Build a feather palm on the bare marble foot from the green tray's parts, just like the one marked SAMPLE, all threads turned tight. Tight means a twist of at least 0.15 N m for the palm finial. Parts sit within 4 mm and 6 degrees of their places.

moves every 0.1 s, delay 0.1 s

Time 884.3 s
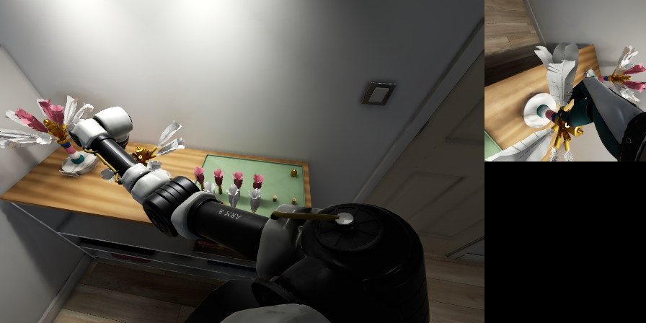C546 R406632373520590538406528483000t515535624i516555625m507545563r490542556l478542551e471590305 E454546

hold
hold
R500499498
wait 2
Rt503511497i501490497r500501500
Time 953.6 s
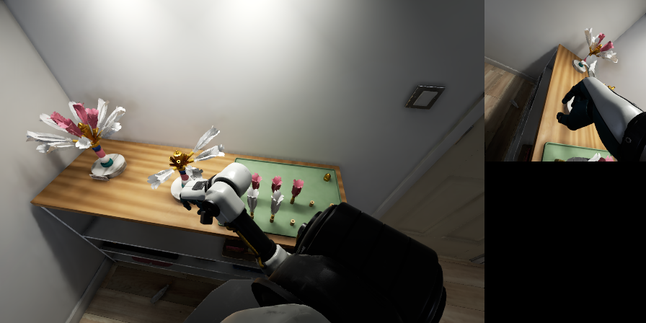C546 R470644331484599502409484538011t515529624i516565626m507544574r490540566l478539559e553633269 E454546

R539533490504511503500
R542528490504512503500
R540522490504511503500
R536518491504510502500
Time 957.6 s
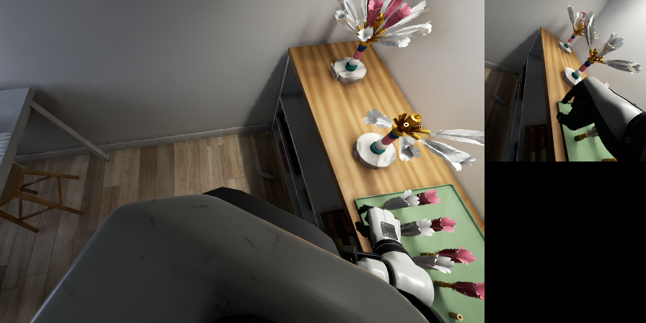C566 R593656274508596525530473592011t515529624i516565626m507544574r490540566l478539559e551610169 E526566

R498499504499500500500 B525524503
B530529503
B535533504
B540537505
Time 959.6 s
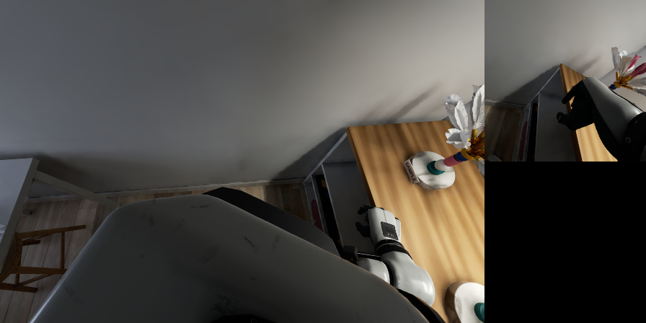C566 R594656273508597524530474592011t515529624i516565626m507544574r490540566l478539559e553609165 E526566

B521520502
B516515502
B510510502
hold
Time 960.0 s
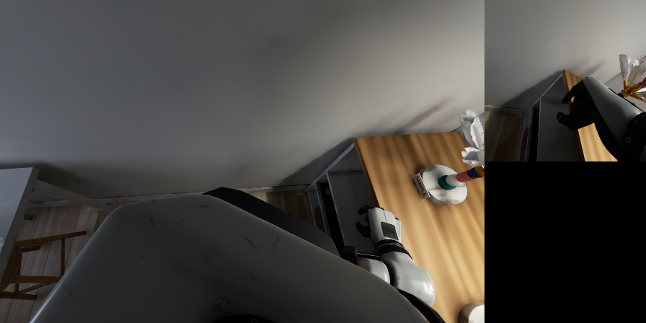C566 R594656272508597524530474592011t515529624i516565626m507544574r490540566l478539559e553609165 E526566

hold
hold
hold
hold
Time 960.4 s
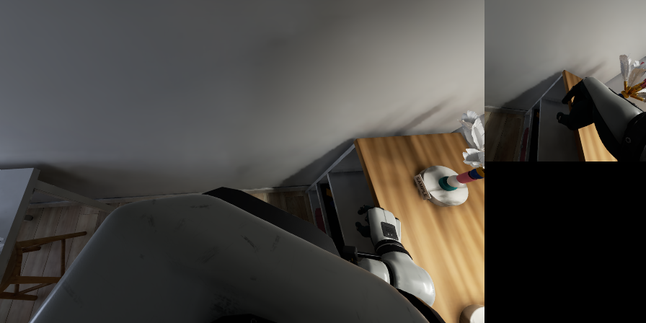C566 R594656273508597525530474592011t515529624i516565626m507544574r490540566l478539559e552609167 E526566

hold
hold
hold
hold
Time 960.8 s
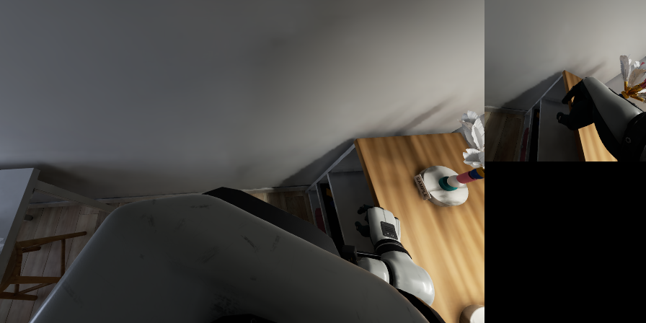C566 R594656273508597525530474592011t515529624i516565626m507544574r490540566l478539559e552609166 E526566

E499500
E486496
R499499502 E462489
E429480
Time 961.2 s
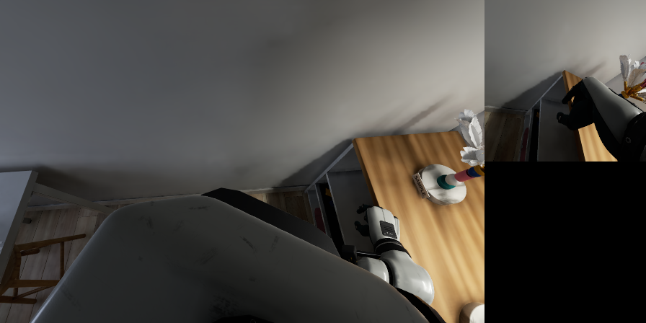C565 R592656277507597525525474593011t515529624i516565626m507544574r490540566l478539559e555610169 E523565

E396471
E370464
E352459
E347457
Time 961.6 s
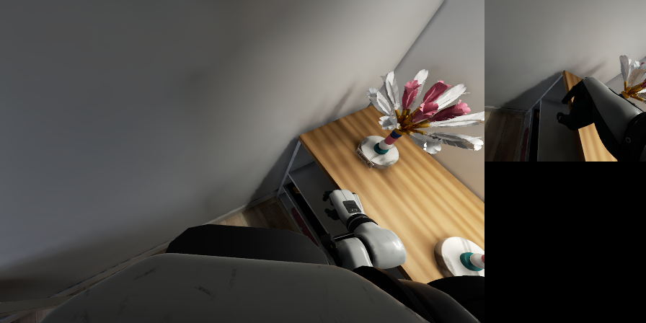C556 R554659315492597525470474592011t515529624i516565626m507544574r490540566l478539559e583612204 E490556

E353459
E370463
E396471
E432481
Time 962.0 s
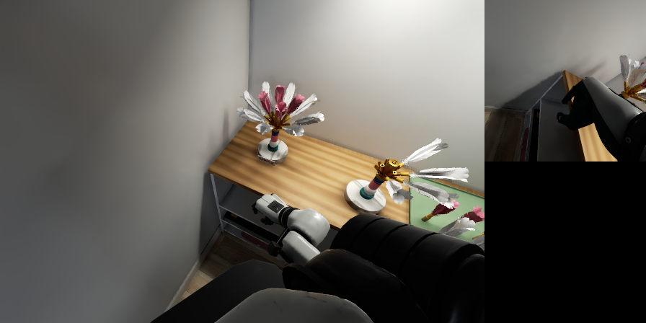C548 R509662326481597518430474566011t515529624i516565626m507544574r490540566l478539559e587615243 E461548

hold
hold
hold
hold
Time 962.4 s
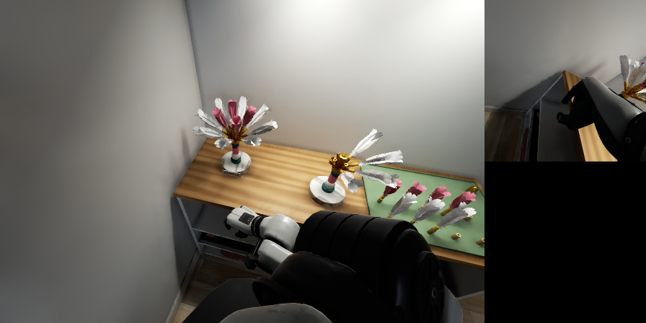C546 R497662326479597515422474557011t515529624i516565626m507544574r490540566l478539559e585616252 E454546

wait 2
R499500500t500499500i499502500
R499505500499500499500t500487500i499514500
R501513500499501498500t500486500i499515500
R503524500498501496500
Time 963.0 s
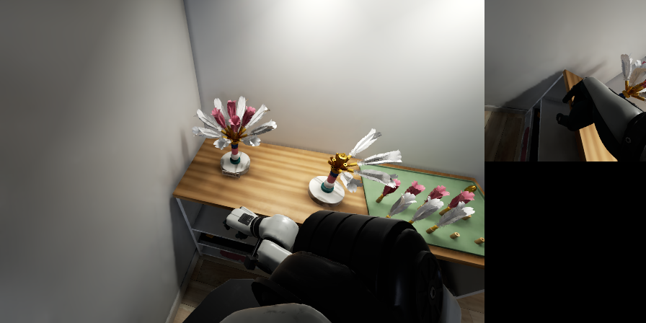C546 R498666326481597514422476558028t515518624i515578626m507544574r490540566l478539559e584616252 E454546

R505534499497501494500
R506543499496502492500
R507548499495502492500
R508551499495502492500
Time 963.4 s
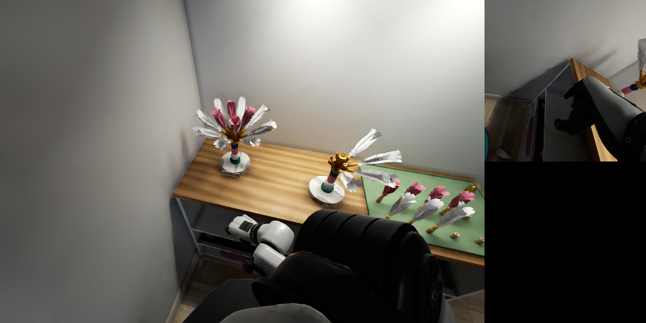C546 R501682325490599509422487561032t514515624i514580626m507544574r490540566l478539559e577621249 E454546

R508551500495502491500i501499499
R508551500495503491500
R507550500495503491500
R508551499495502492500
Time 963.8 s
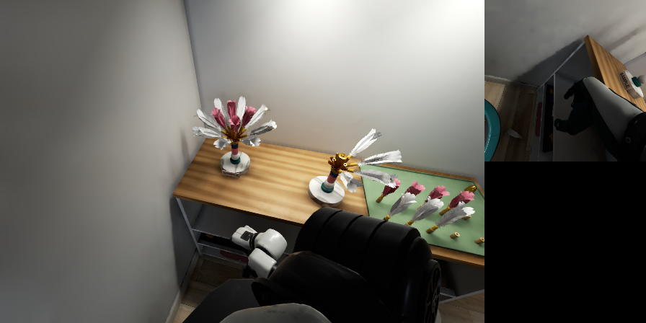C546 R505704325503600502423501564032t515515624i515579625m507544574r490540566l478539559e567626251 E454546

R508551500495502492500
R508551499495502491500
R508550500495502491500
R508551500496502491500
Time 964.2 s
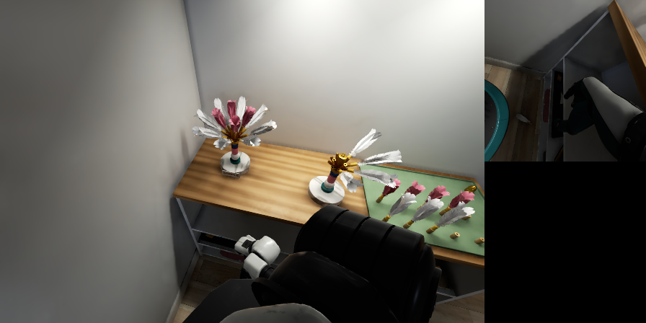C546 R509726325514599494426515565032t515515624i515579625m507544574r490540566l478539559e557632256 E454546

R508551499496502491500
R507546499496502492500
R507540500496502493500
R505529499497502495500
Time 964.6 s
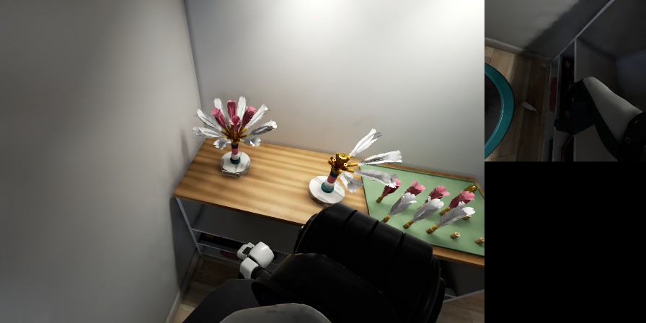C546 R513746324525596488430527566032t515515624i515579625m507544574r490540566l478539559e543635267 E454546

R504518498498501497500
R502508498
R501502499500500499500
R500499499
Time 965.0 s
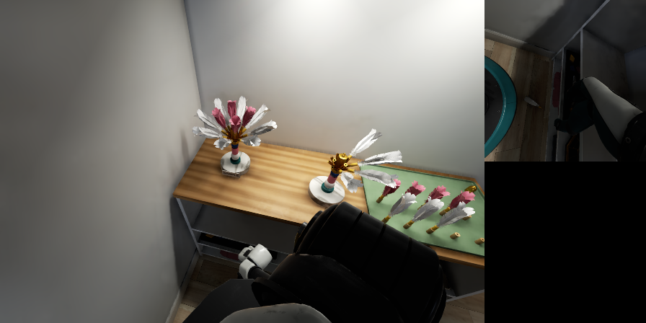C546 R514751324527595486431530566032t515515624i515579625m507544574r490540566l478539559e538635271 E454546

hold
hold
R499500500
R499503500e500504501
R499507500e501509500
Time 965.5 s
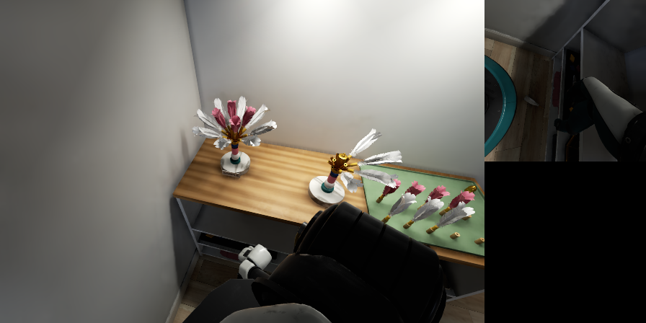C546 R514751324528595486431530566032t515515624i515579625m507544574r490540566l478539559e537636271 E454546

R500511499e501514500
R500514500e501516500
R500516500e501519500
R499520500e500522501
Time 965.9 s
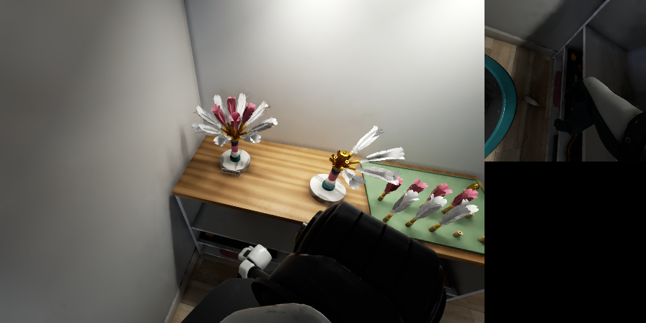C546 R515752324528595486431530566032t515515624i515579625m507544574r490540566l478539559e537636271 E454546

R499523500e499523502
R499525500e496523504
R500524499e498523503
R500521499e500522501
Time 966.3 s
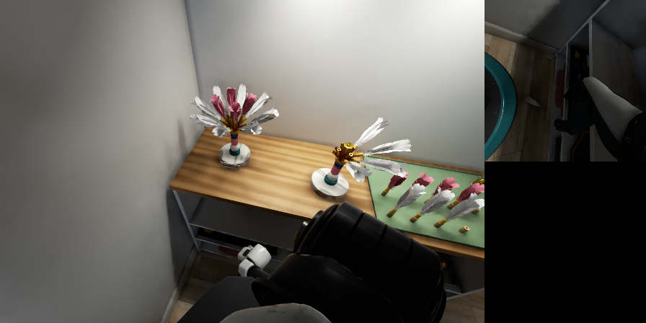C547 R516752323528595486431530566032t515515624i515579625m507544574r490540566l478539559e537636271 E454546

R500520499e501522500
R500519499e501522500
R500519500e501521500
R500519500e502522500
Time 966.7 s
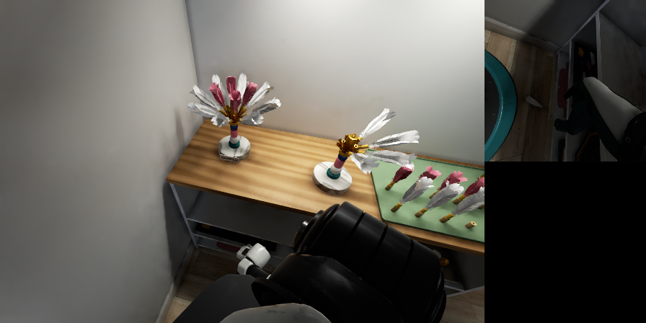C548 R518752321528595486431530566032t515515624i515579625m507544574r490540566l478539559e539635269 E454546

R499520500e501522500
R500519499e502522499
R500520499e500522500
R500520499e501522500
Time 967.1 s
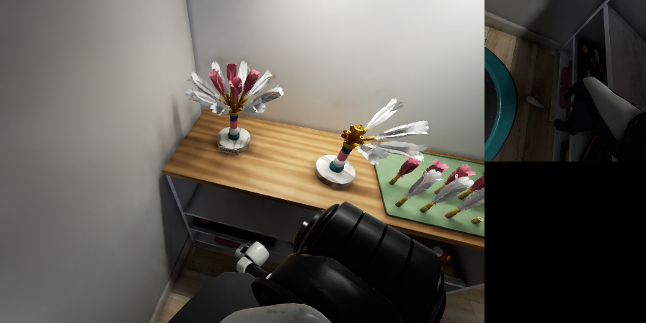C548 R520752319528595486431530566032t515515624i515579625m507544574r490540566l478539559e542636267 E454546

R500519499e501522500
R500519499499500499500e501521500
R500519499e501521500
R500521500500500500500e500522501
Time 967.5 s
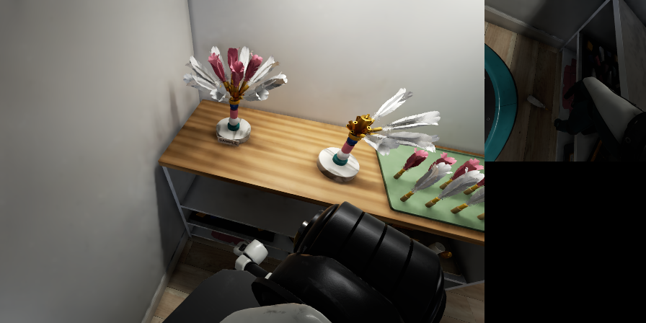C549 R522751316528595485432531566032t515515624i515579625m507544574r490540566l478539559e544635264 E454546

R501521499e501522500
R500520499e501522500
R500519499e501522499
R500519499e501522500
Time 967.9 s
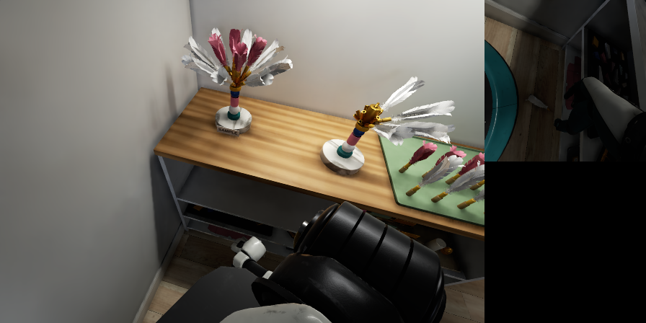C551 R526750313528595485432531566032t515515624i515579625m507544574r490540566l478539559e548634261 E454546

R500519500e501521500
R500520500e501522500
R500521500e500523500
R500521499e501523499
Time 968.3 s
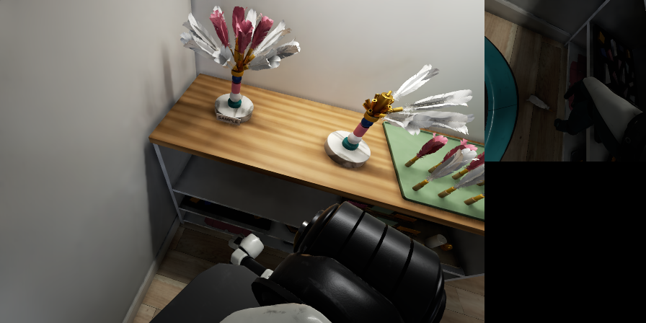C552 R530748309528595485432531566032t515515624i515579625m507544574r490540566l478539559e552633257 E454546

R500521499e501523500
R500520499e502523499
R500519500e502523499
R500520500e502523500
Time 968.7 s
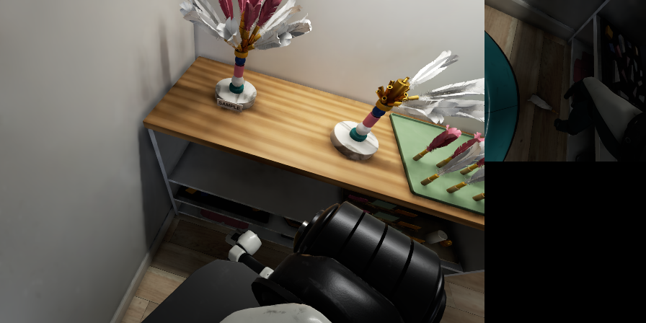C554 R534746305528595485432531567032t515515624i515579625m507544574r490540566l478539559e557631252 E454546

R500521499e501523500
R500520500e501523500
R500519500e502522499
R500519500e503523499
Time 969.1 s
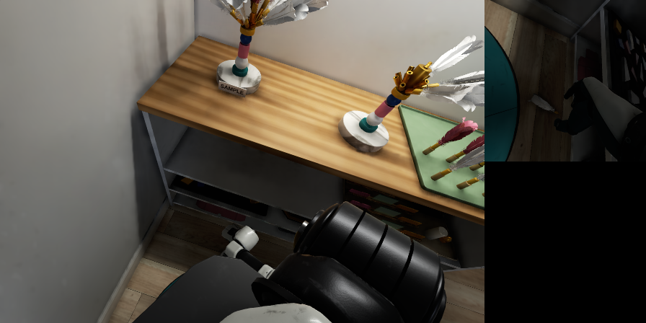C555 R539743300528595484433531567032t515515624i515579625m507544574r490540566l478539559e562629247 E454546

R500520499e502524499
R500520500e502523499
R500519500e502523499
R500518500e503523499
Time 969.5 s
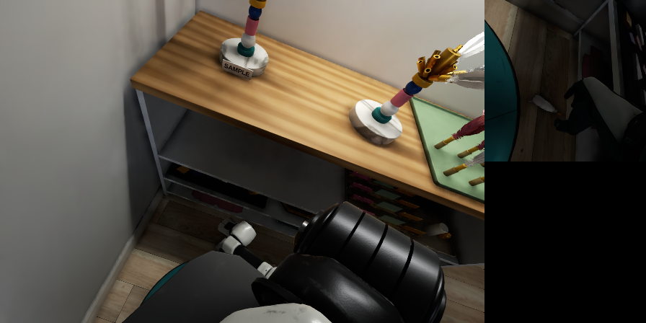C557 R544740295528595484434531568032t515515624i515579625m507544574r490540566l478539559e568626241 E454546

R500519500e503523499
R499518501e503523499
R498515501e504522498
R499512501e505519497
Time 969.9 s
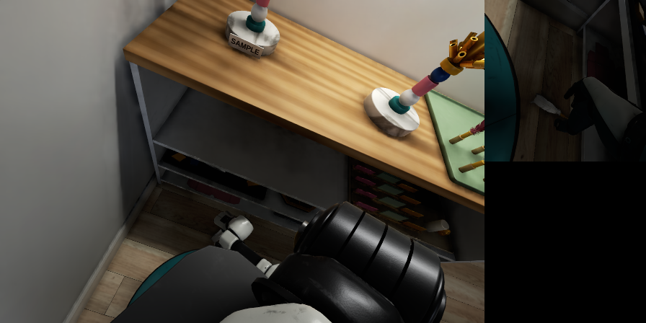C558 R549734290528595484435531569032t515515624i515579625m507544574r490540566l478539559e574622234 E454546

R499509500e504514498
R499505501501500501500e501509500
R499502501e499504501
hold
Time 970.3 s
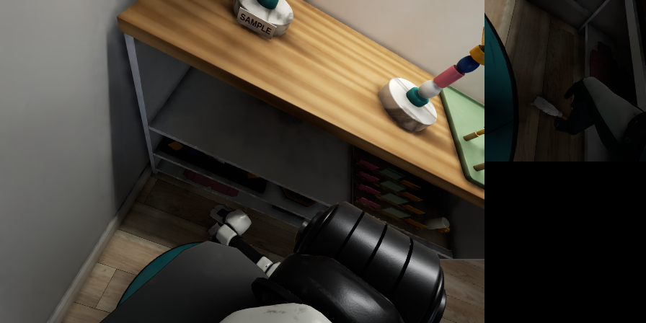C559 R552729287527595484435530570032t515515624i515579625m507544574r490540566l478539559e579617229 E454546

hold
hold
R501501498
R502507497500500499500e500507500
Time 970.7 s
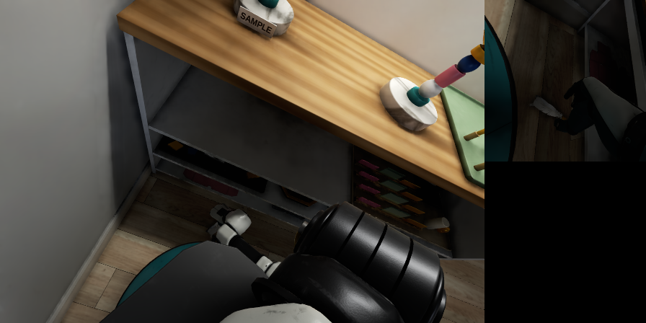C559 R552729287527595484435530570032t515515624i515579625m507544574r490540566l478539559e578617230 E454546

R503515496e501515499
R503521496499500499500e502522499
R499517500e503521500
R497510503501500501500e502515501
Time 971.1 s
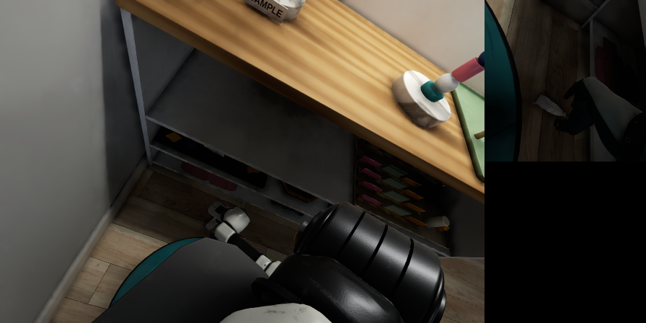C560 R557726280528594483436532570032t515515624i515579625m507544574r490540566l478539559e582613224 E454546

R497501504
hold
R500499499
hold
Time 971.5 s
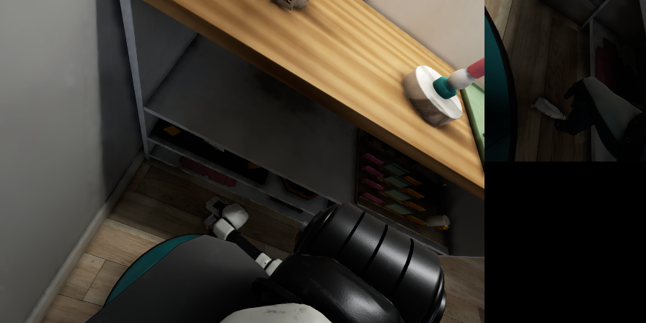C560 R557724281527595484436530571032t515515624i515579625m507544574r490540566l478539559e583612223 E454546

hold
R502502500t501502500i500499500
R504506501500500501500t501506500i500494500m500500499r500500499l501500499
R506512502500500502500t501502500i500498500m499500500r499500500l501500500
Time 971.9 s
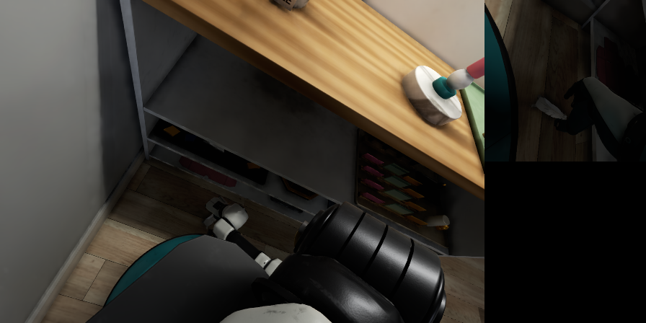C560 R558725281526595484436530571030t515516624i515578625m507544574r490540566l478539559e583613224 E454546

R507517502499500503500t500506500i500494500m500500499r500500499l501500499
R509521502499499504500t500499500i500501500m500500501r500500501l500500501
R510522503499499504500
R510522503499500503500
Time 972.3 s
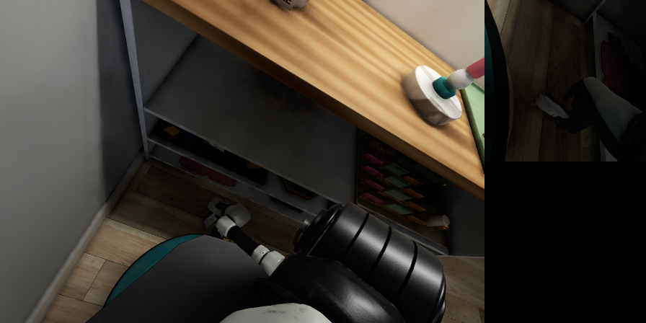C560 R561734282521596482434528570026t515518624i515576625m506544574r490540566l479539560e581615231 E454546

R508519503499500503500t500498500
R506514502
R504508501500500501500
R502503500500500501500
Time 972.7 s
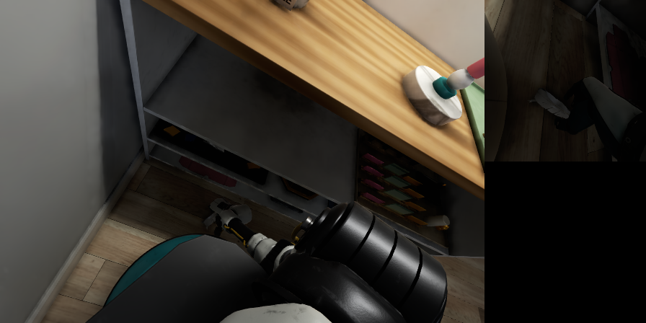C560 R564741282519596481433526570028t515517624i515577625m506544575r490540567l479539560e577617238 E454546

hold
hold
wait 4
R501498499
hold
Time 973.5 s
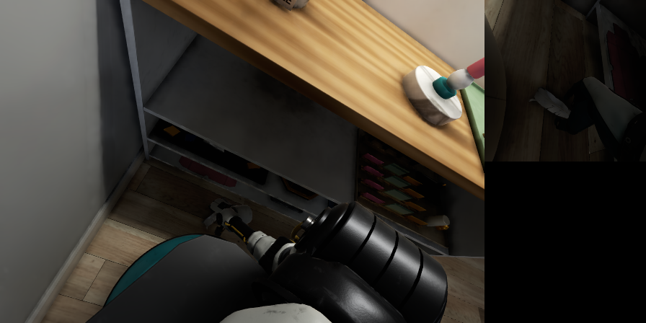C560 R564741283518597481433526570028t515517624i515577625m506544575r490540567l479539560e577617239 E454546

R501498499
hold
hold
R500499500
R500501500
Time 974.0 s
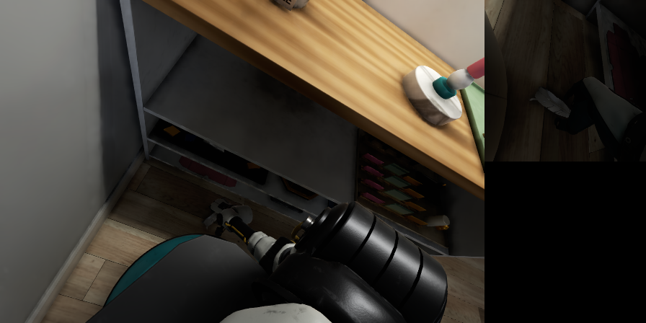C560 R564741282518597481433526570028t515517624i515577625m506544575r490540567l479539560e578617239 E454546

R500502500
R500503500
R500504500
R499504500
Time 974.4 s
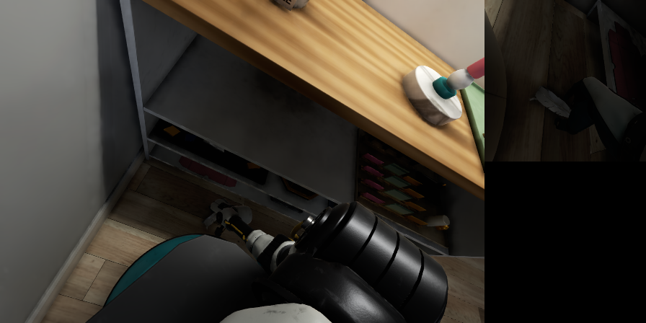C560 R564743282518597481433526570028t515517624i515577625m506544575r490540567l479539560e576618241 E454546

R499504500
R500504500
R499504501
R500504500
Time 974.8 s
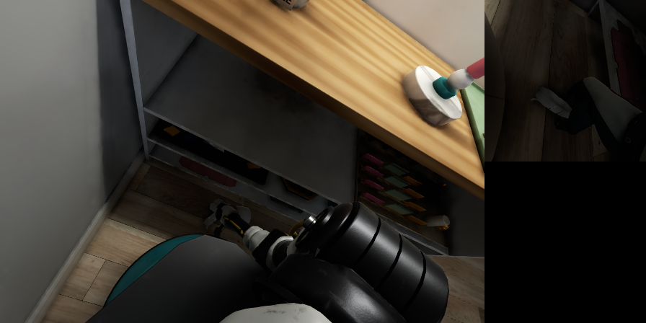C560 R564746283518597481433526570028t515517624i515577625m506544575r490540567l479539560e573619244 E454546

R499503500
hold
R500498500
R500498499
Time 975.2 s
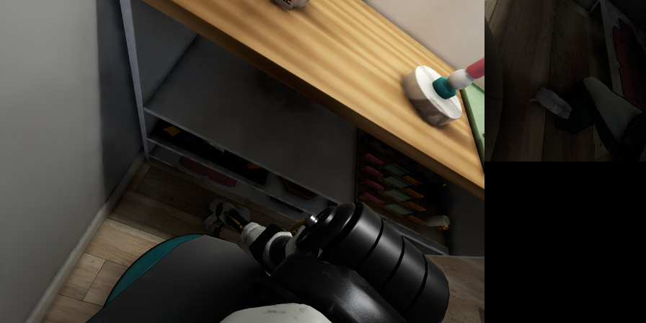C560 R564747283518597482433526570028t515517624i515576625m506544575r490540567l479539560e572619246 E454546

R500498499
Ri499501501
hold
Ri499502501
Rt500504500i500497500
Rt500505500i500494500
Rt500505500i500493500
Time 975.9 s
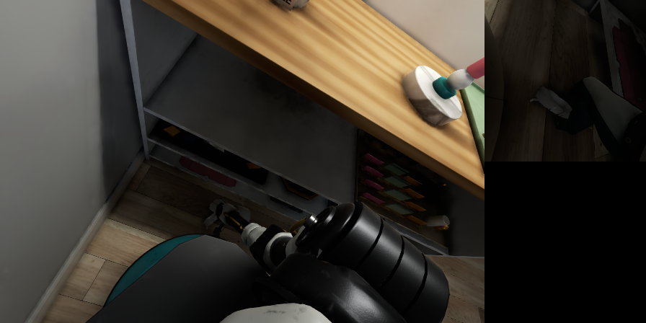C560 R564746283518597482433525570026t515518624i515575626m506544575r490540567l479539560e572619246 E454546

Rt500504500i500494500
Rt500504500i500493500
Rt500504500i500493500
Rt500504500i501493500
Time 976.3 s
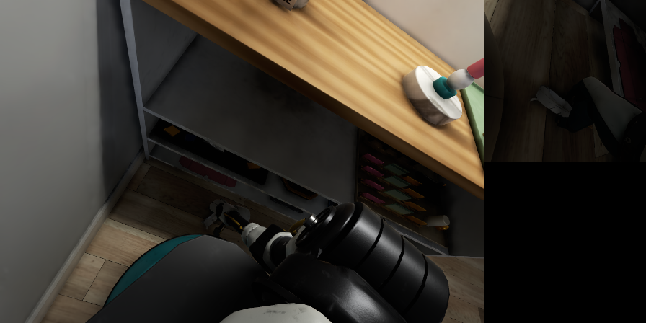C560 R564747283518597481433526570017t515523624i515567626m506544575r490540567l479539560e572619246 E454546

Rt500504500i501493500
Rt500501500i500497499
R500498499t500505499i500493498m500500498r500500499l500500499
Rt500510497i501490496m500500497r500500497l501500497
